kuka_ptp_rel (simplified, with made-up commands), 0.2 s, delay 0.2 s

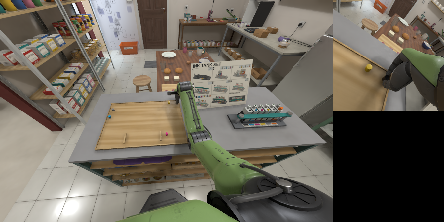R joints 40 6 74 -77 8, 686 -216 28, 0 0 -100, 99 -17 0, 5, tips 15 32 124, 16 61 125, 7 44 74, -10 40 66. Torso joints 691. Base. Camera 127 -17 584, 65 -14 -75, -21 -98 0

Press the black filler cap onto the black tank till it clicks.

PTP_REL {A1 0.25, A2 0.02, A3 0.32, A4 -0.58, A5 -0.03}
GRIP(0.0)
SET_thumb({thumb_x 0.8, thumb_y 0.9, thumb_z 0.2})
SET_middle({middle_x 0.0, middle_y 0.1, middle_z -2.1})
SET_ring({ring_x 0.0, ring_y -0.2, ring_z -1.5})
